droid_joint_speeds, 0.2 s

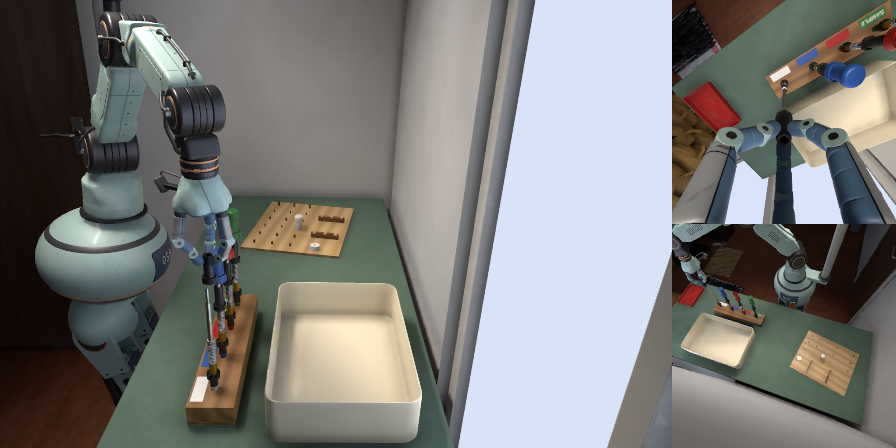R joints 56 33 72 4 72 -88, 331 -485 347, 0 0 -100, 86 50 0, 12, tips 0 -13 146, 11 6 146, -14 8 146. Torso joints 319. Base. Camera 525 -1290 776, 3 91 -41, 100 -2 3

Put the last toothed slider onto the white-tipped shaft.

[-0.02, -0.01, 0.05, -0.06, -0.02, 0.03, 1.00, 0.000, 0.000, 0.000, 0.000, 0.000, 0.000, 0.000, 0.000, 0.000, 0.000, 0.000, 0.000, 0.00]
